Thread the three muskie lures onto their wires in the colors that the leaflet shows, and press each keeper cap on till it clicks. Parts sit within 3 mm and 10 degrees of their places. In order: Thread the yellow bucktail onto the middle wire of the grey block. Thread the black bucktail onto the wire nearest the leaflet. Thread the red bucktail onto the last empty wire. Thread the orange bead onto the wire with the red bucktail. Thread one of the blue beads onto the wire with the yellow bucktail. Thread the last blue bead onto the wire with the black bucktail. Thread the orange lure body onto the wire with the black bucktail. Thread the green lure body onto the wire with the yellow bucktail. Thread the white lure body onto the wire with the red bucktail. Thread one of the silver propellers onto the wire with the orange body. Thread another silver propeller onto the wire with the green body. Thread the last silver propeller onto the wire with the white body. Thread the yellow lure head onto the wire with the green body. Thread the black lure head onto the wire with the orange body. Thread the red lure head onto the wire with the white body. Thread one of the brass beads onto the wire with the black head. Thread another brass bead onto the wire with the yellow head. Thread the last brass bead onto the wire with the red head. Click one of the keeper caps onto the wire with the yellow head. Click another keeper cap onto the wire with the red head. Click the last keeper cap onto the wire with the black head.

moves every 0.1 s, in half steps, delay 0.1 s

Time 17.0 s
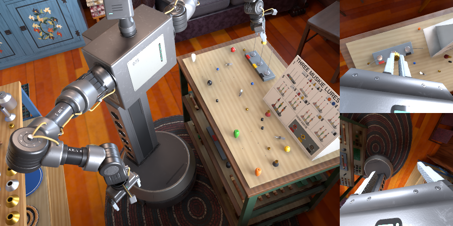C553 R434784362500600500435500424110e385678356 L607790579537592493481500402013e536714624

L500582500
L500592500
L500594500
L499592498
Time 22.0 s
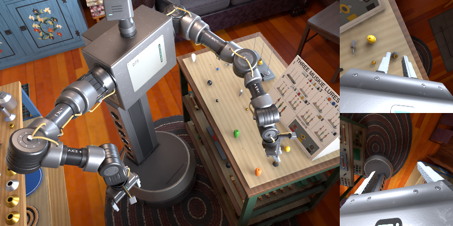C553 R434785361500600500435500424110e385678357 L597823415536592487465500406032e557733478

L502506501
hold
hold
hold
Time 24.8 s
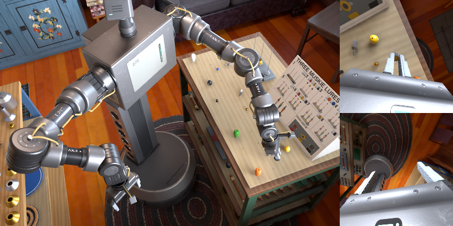C553 R434785361500600500435500424110e385678356 L599822424537592486465500406013e565731488

L524452599
L521456604501498502500e555452598
L515460604e545456599
L512462607502496501500e538464603
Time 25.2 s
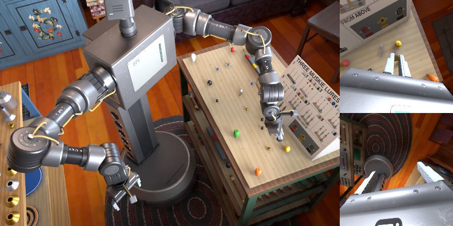C553 R434784362500600500435500424110e385679357 L604813445536592486466500406013e578721509

L509464606
L508466608500496500500
L508468608500496500500
L509466610501496502500
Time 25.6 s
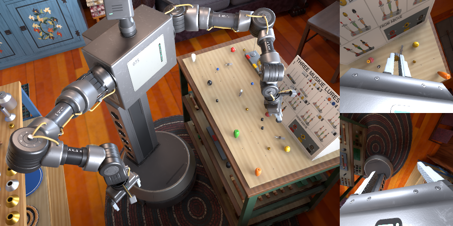C553 R434784362500600500435500424110e385678356 L606805467537592487468500405013e583716531

L508466608501496502500
L507468606502496499500
L507466605502496499500
L507466606501496502500
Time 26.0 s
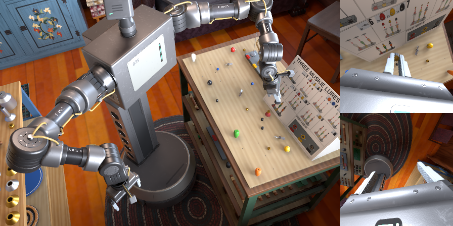C553 R434784362500600500435500424110e385678356 L608798489537592489471500404013e583712553

L507466606501496502500e474478608
L508466608500496500500
L507466605500496500500
L507466606500496500500
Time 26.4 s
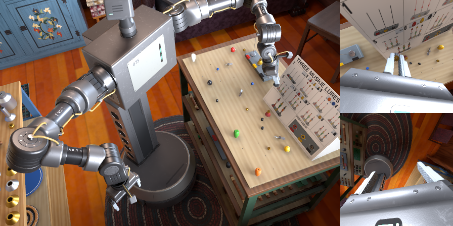C553 R434784362500600500435500424110e385678357 L610790514537592489474499404013e577709576

L507468606
L507466606502496499500
L507466605
L507466606500496500500
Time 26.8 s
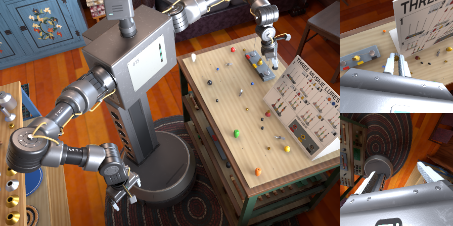C553 R434784362500600500435500424110e385678357 L611784533537592490475500403013e566710596

L507466606500496500500
L507470605500496500500
L506478594501496502500
L505504565
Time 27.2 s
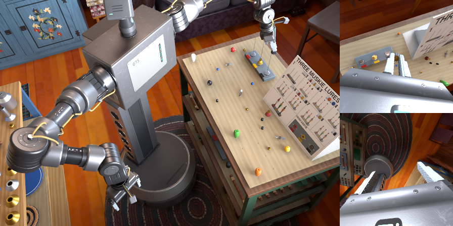C553 R434784362500600500435500424110e385678357 L613778555537592491478499402013e554714610

L503526530502498499500
L502528508
L500516500
hold
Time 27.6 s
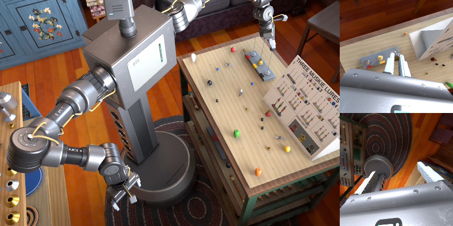C553 R434784362500600500435500424110e385678357 L614782558537592492479500402013e552715612

hold
hold
hold
hold
L500502500
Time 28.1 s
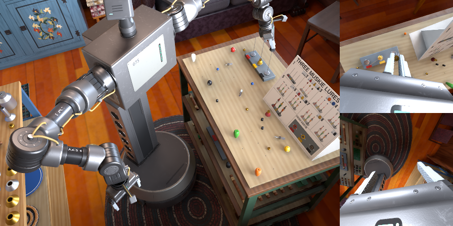C553 R434784362500600500435500424110e385678357 L613782559538592492479500402013e552715612

L500506500
L500510500
L500510500
L500510500
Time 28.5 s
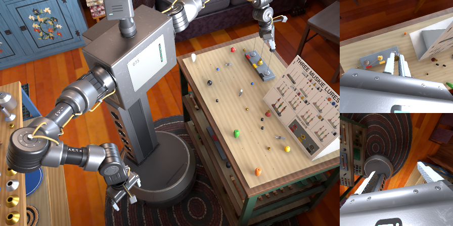C553 R434784362500600500435500424110e385678357 L614784558538592492479500402013e552715612

hold
hold
hold
L500520500
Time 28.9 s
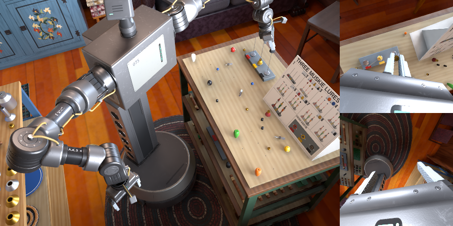C553 R434784362500600500435500424110e385678357 L614785559538592492479500402013e552716612

L500544500
L500568500
L500584500
L500592500
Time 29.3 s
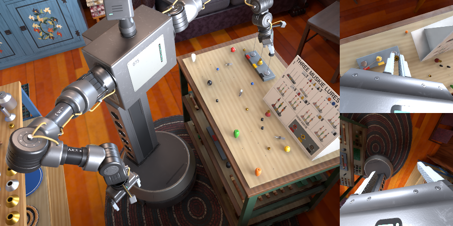C553 R434784362500600500435500424110e385678357 L614795558537592492479500402013e553716611

L500594500
L500592500
L500588500
L499574502
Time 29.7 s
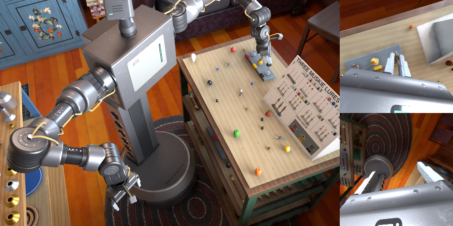C553 R434784362500600500435500424110e385678357 L613815558537593493479500402013e558718607

L501554502
L500530500
L500516500500500500513
hold
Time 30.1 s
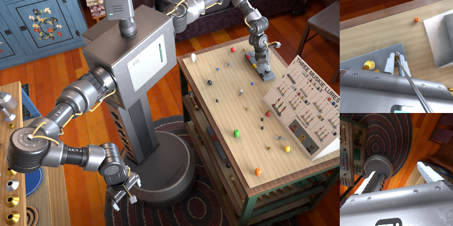C553 R434784362500600500435500424110e385678357 L614825558537592492479500402013e560720604

hold
hold
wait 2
L500494500
L498486501
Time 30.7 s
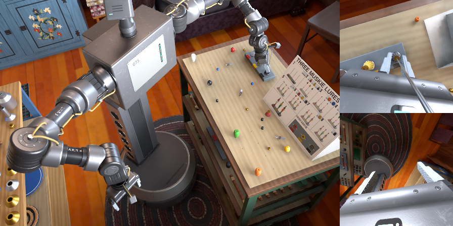C553 R434784362500600500435500424110e385678357 L614825558537592492479500402026e560720604

L490480501
L477476501
L449476490500502500500
L429478472500502500506
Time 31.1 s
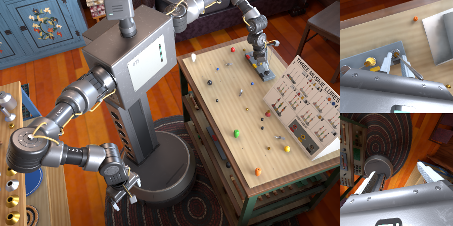C553 R434784362500600500435500424110e385678357 L606819557537592492478500402026e557719608

L442486440500504500500
L469494411500506500500e546500452
L492500392500506500500e568498423
L505502388500506500500e571500411
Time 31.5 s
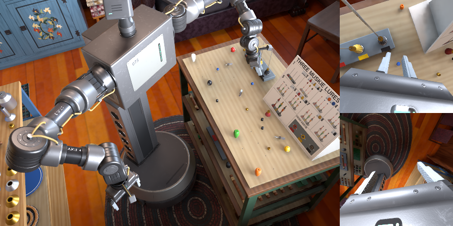C553 R434784362500600499435500424110e385678356 L600818542538592490475500403032e563718600

L507502391501506502500e568500406
L505500394501506502500
L505500392500506500500
L503502393500506500500
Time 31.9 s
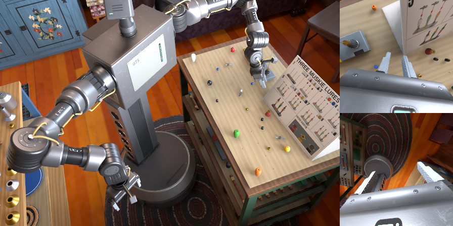C553 R434784362500600499435500424110e385678356 L601818519537592489471500404032e576719579

L504500390500508500500
L505500392500506500500
L504504398500506500500e525500398
L503508407500506500500
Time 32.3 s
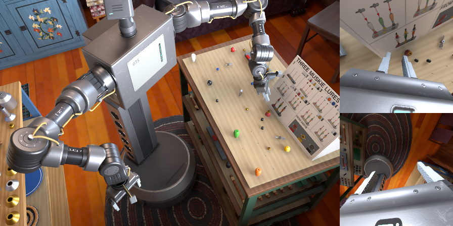C553 R434784362500600500435500424110e385678356 L602819497536592487467500406032e582720558

L502518439
L500528473
L501526496
L502514499
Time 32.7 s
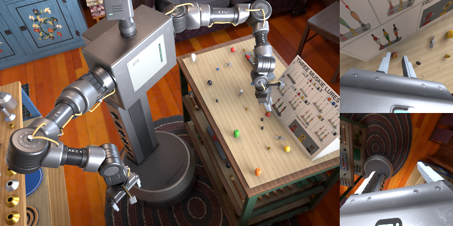C553 R434784362500600500435500424110e385678356 L602824489536593487465500406032e583723548

L501504502
hold
hold
L500500500
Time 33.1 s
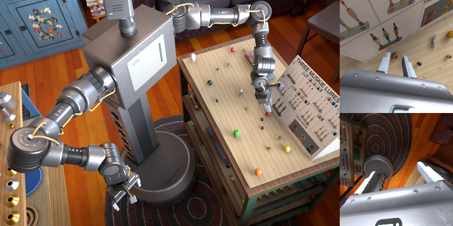C553 R434784362500600500435500424110e385678356 L602824489536592487465500406032e583724548

L500504500
L500516500
L498528501
L498534501
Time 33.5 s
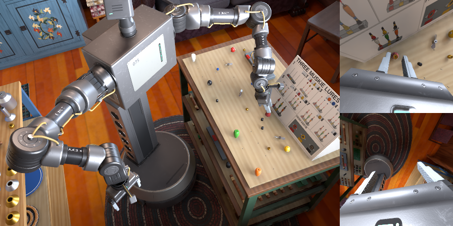C553 R434784362500600500435500424110e385678356 L602827489536592487465500406032e583725548

L498532501
L500522500
L500514500
hold
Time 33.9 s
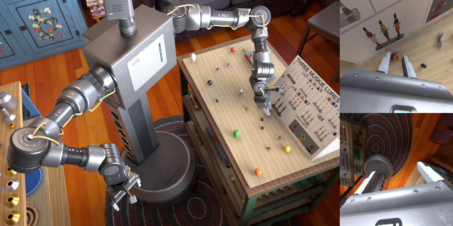C553 R434784362500600500435500424110e385678356 L602832489536592487465500406032e582729547

hold
hold
L500498500500500500468
hold
hold
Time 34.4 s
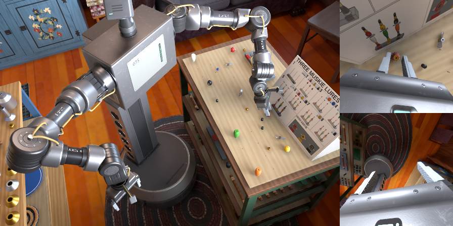C553 R434784362500600500435500424110e385678356 L602832489536592487465500406016e582729547

hold
hold
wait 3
L498494501
L499484502
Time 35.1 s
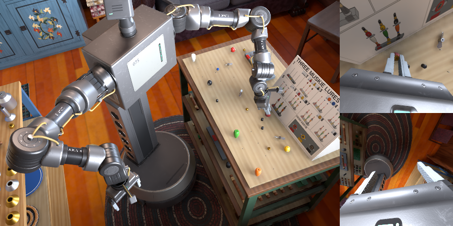C553 R434784362500600500435500424110e385678356 L602832489536592487465500406013e582729547

L497470505
L492460515
L482452545
L473446575e493462586
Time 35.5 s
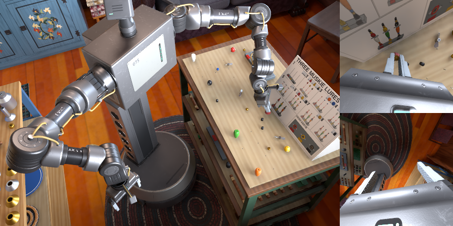C553 R434784362500600500435500424110e385678356 L600826491536592487465500406013e582724553

L471446597e485460607
L477448601e473466611
L485452603500502500500e458474617
L494454602
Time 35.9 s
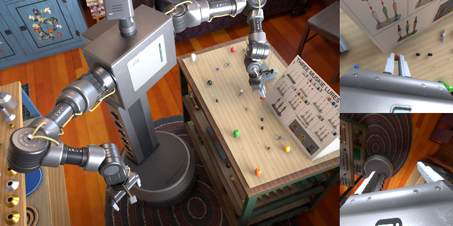C553 R434784362500600500435500424110e385678356 L595814510536592486465500406013e577717576

L499454605
L502454604
L505456605
L505456605
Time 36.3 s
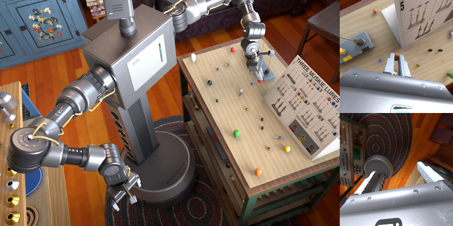C553 R434784362500600500435500424110e385678356 L596805532536592486464500407013e563715601

L505454605
L507454605500502500500
L507456605e409524565
L507456605e414530555
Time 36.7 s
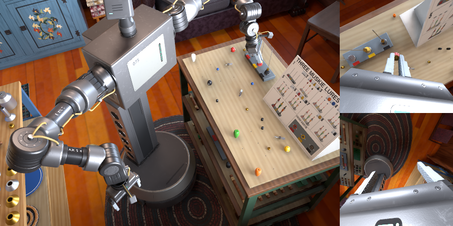C553 R434784362500600500435500424110e385678356 L597795554536592485463499407013e543718619

L506456603e427516541
L505456605e435490534
L506456607502500501500e442468530
L507456605e447456527
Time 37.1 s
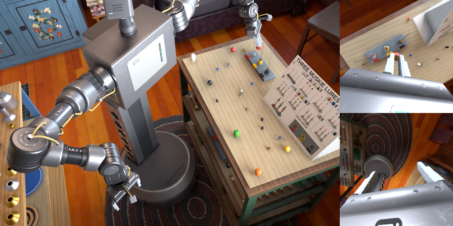C553 R434784362500600500435500424110e385678356 L599786576535592485463499407013e528718628

L508456602e452456521
L506464596500502500500
L505494565
L502524535
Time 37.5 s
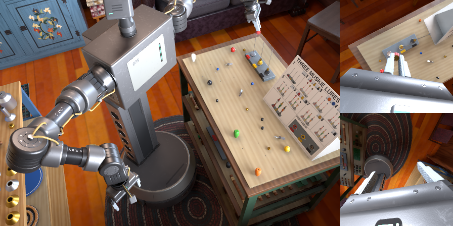C553 R434784362500600500435500424110e385678356 L600778597535593485462499408013e520712631

L504528511
L501516502
hold
hold
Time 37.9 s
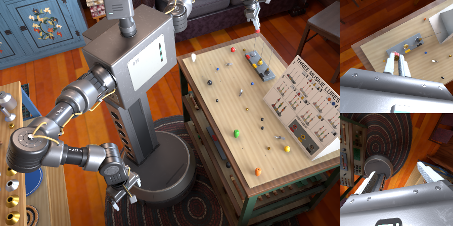C553 R434784362500600500435500424110e385678356 L600783599535593485462500408013e520712631

hold
hold
hold
L502502499
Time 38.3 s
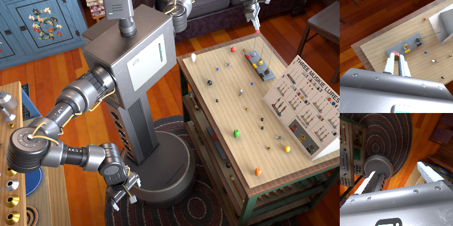C553 R434784362500600500435500424110e385678356 L600783599535593485462500408013e520712631

L500504500501500498500
L500508500
L498510501
L500512500
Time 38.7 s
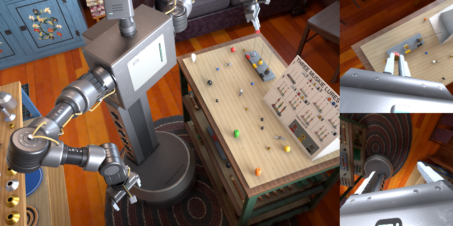C553 R434784362500600500435500424110e385678356 L600784599536592486462500408013e520713631

hold
hold
hold
L501520502
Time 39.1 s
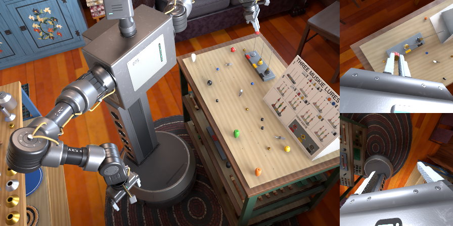C553 R434784362500600500435500424110e385678356 L600785599536592486462500408013e520713631

L501542502
L502570501e507520496
L502586499e513522496
L502594499e517522493
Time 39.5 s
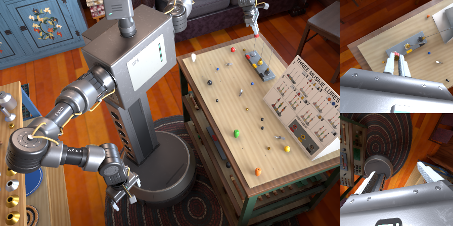C553 R434784362500600500435500424110e385678356 L600795599535592485462500408013e521716631

L502594501e524518490
L502592501e529522487
L502590501e529520487
L502574501e528516487
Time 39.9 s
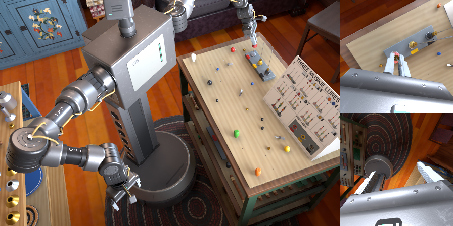C553 R434784362500600500435500424110e385678356 L600814599535592486462500408013e527720628

L502556501e524514489
L502530501
L502516501500500500513
hold
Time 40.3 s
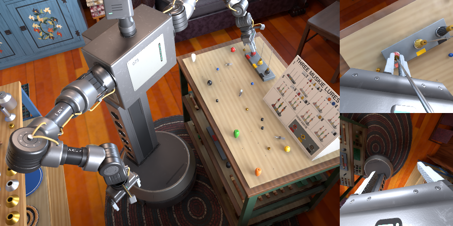C553 R434784362500600500435500424110e385678356 L600824599536592486462500408013e530721626

hold
hold
hold
hold
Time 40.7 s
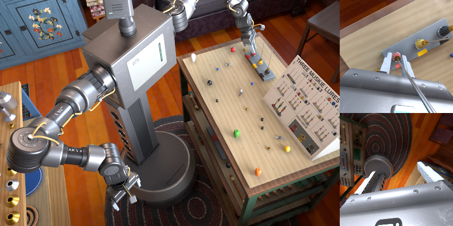C553 R434784362500600500435500424110e385678356 L601825599536592486462501408026e530721626

L498498499
hold
hold
L500494500
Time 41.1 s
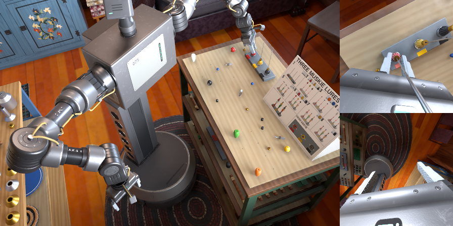C553 R434784362500600500435500424110e385678356 L601825599536592486462501408026e530721626

L500486500
L496472501
L493460504500502500500
L481452514501508502500
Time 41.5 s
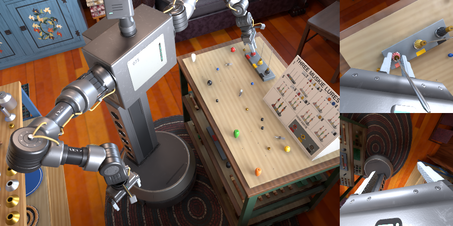C553 R434784362500600500435500424110e385678356 L600820599536592486462501408026e527720628

L474446525501516504503
L483448541501522504500e462484514
L504452547501526502500
L534462538501528502500
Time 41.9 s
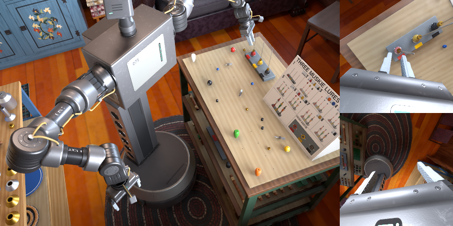C553 R434784362500600500435500424110e385678356 L597810605532593482451501413029e521716631

L560472519501530502500
L579482491500534500500
L588486465499536498500
L584492441498536499500
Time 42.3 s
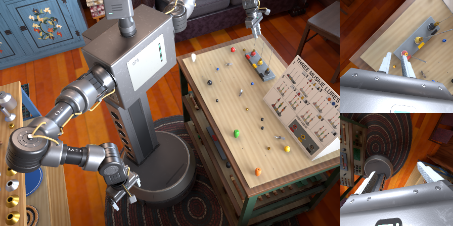C553 R434784362500600500435500424110e385678356 L610804607527593475432500427029e536714624

L578496426497536497500
L564504414497530497500
L551512407497524497500
L545518402499520498500
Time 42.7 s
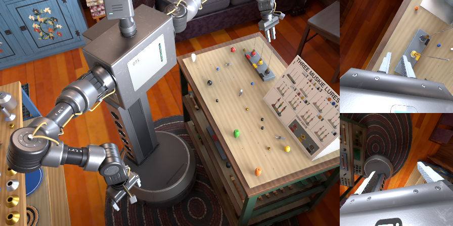C553 R434784362500600500435500424110e385678356 L624804591522592467417500445029e552716612

L541522402499518498500
L539526400498516499500
L536528399498514499500
L539528400498512499500
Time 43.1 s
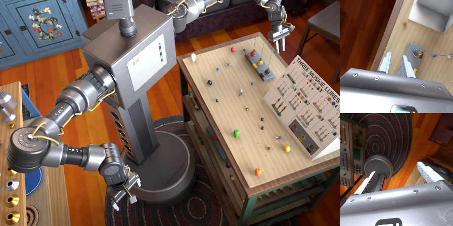C553 R434784362500600500435500424110e385678356 L633809570518591463410500456029e564720599

L537530403498512499500e547516427
L540532404498510499500
L540534406499508498500
L533546423499508498500
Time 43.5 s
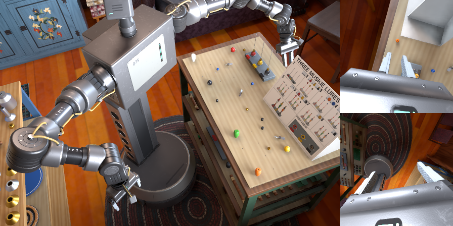C553 R434784362500600500435500424110e385678356 L641817547515591460407500464029e574725583

L526552440499506498500
L513552469
L505544488
L502530499
